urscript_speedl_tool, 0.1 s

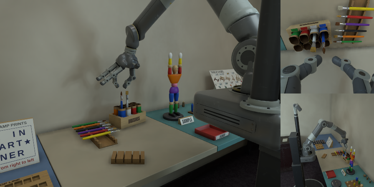R -101 164 1064, -27 95 16, -82 -14 -56, 24, tips 0 -25 176, 30 125 157, 0 22 179, -30 123 158. Base. Camera 403, 0 20 98, 100 0 0

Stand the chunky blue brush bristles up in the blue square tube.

speedl(in_tool([-0.009, -0.007, 0.005, -0.14, 0.24, -0.46]), a=5)
rq_move(215)
set_thumb([0.000, 0.000, 0.000])
set_index([0.000, 0.000, 0.000])
set_middle([0.000, 0.000, 0.000])
set_ring([0.000, 0.000, 0.000])
set_base([0.000, 0.000, 0.00])
